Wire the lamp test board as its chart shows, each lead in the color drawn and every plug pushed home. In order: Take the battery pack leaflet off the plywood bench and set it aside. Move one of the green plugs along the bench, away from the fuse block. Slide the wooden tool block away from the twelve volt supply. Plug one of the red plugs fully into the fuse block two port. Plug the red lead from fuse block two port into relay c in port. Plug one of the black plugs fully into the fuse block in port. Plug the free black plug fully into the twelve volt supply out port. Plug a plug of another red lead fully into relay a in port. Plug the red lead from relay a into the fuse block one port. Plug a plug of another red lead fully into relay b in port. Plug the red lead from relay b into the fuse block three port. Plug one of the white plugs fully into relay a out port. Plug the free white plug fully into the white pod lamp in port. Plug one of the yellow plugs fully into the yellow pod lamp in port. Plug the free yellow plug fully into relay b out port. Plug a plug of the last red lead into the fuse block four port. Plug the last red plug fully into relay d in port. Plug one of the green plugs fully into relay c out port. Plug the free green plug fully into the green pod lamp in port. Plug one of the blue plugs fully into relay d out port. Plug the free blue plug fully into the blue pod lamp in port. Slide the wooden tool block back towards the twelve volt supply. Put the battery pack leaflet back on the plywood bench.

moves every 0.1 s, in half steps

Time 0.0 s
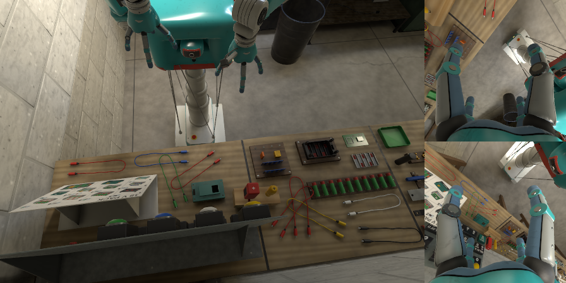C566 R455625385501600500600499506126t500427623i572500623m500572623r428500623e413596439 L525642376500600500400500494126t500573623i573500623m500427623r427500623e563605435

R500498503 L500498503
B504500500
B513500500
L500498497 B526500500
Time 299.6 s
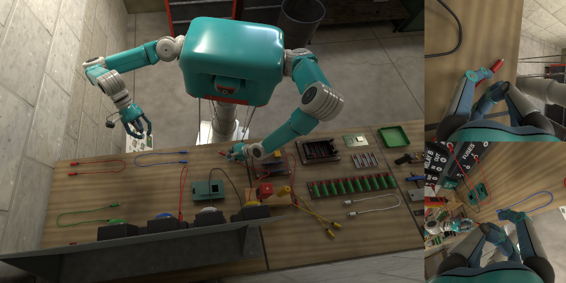C566 R437689340535579450479559578000t500522580i515500623m500493598r485500623e380685416 L523743342445580524427440534000t500478580i515500623m500508598r485500623e583636340

L499498501500502500500
L497500503
L494502503500504500500
L494502503
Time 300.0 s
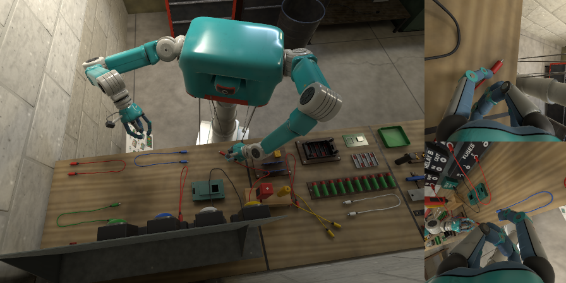C566 R437689340535579450479559578000t500522580i515500623m500493598r485500623e380685416 L522744342446580526428440535000t500478580i515500623m500508598r485500623e582636340

L496502501500504500500
L494502503
L494502503500504500500
L494500503500504500500
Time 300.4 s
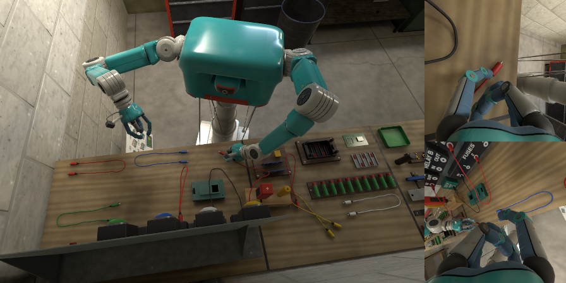C566 R437689340535579450479559578000t500522580i515500623m500493598r485500623e380685416 L521745342446580527429440537000t500478580i515500623m500508598r485500623e580637340

L493502501500504500500
L493502501500504500500
L496502501
L496500501500504500500
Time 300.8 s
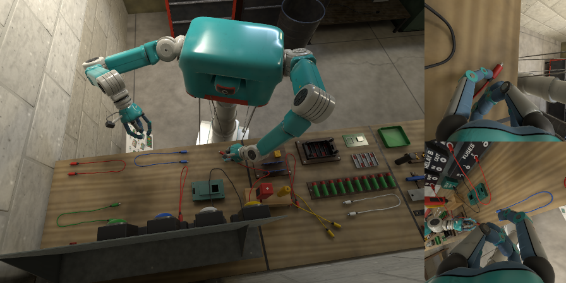C566 R437689340535579450479559578000t500522580i515500623m500493598r485500623e380685416 L520745342447580529430440538000t500478580i515500623m500508598r485500623e577638340

L494502503
L494502503500504500500
L494502503
L496504501500504500500
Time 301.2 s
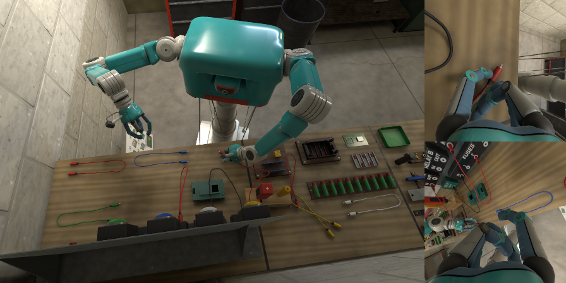C566 R437689340535579450479559578000t500522580i515500623m500492598r485500623e380685416 L519746342448580530431440540000t500478580i515500623m500508597r485500623e575639340

L497506503
L499508501
L499508501
L500508503
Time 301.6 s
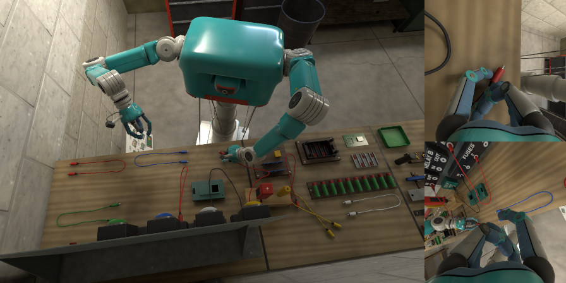C566 R437689340535579450479559578000t500522580i515500623m500493598r485500623e380685416 L518748342448580531432440541000t500478580i515500623m500508598r485500623e574641340

L501506501
L501496501
Li501500500
Li501500500
